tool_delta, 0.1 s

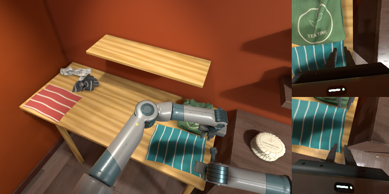R 309 917 345, 13 91 41, 95 0 -31, 29. L 359 917 526, 6 98 19, 95 1 -32, 28. Base. Camera 983, 1 74 67, 100 -2 0

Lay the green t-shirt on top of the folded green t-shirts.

R491499501500499500500 L499508504500500499500 B500500500
